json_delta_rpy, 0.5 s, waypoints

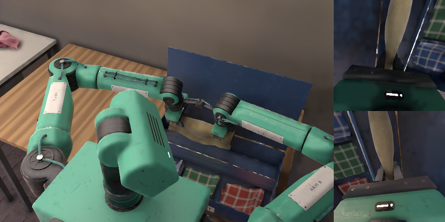R 583 -71 149, 31 11 -94, 95 0 31, 22. L 582 81 148, 31 -10 -95, -95 -1 -31, 20. Base. Camera -239 -232 1041, 66 30 -69, 42 -91 1

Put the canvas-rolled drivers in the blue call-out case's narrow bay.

{"right": {"position": {"x": 13.0, "y": 0.2, "z": -61.1}, "rotation": {"roll": -0.1, "pitch": -2.9, "yaw": -0.1}, "grip": 0.11}, "left": {"position": {"x": 13.5, "y": 0.8, "z": -61.5}, "rotation": {"roll": -0.2, "pitch": -2.6, "yaw": 0.1}, "grip": 0.10}, "base": {"forward": 0.0, "left": -0.1, "turn_left": 0.0}}
